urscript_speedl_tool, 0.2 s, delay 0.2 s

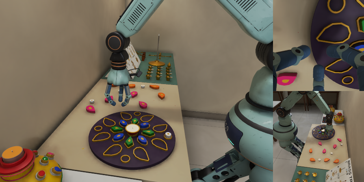R -62 375 688, 1 100 -1, -13 -1 -99, 29, tips 0 -22 147, 19 11 147, -20 11 147. Base. Camera 1209, 1 43 91, 100 -3 0

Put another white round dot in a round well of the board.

speedl(in_tool([-0.231, -0.133, 0.009, -0.03, 0.01, -0.01]), a=5)
rq_move(203)
set_thumb([0.000, 0.000, 0.000])
set_index([0.000, 0.000, 0.000])
set_middle([0.000, 0.000, 0.000])
set_base([0.000, 0.000, 0.00])
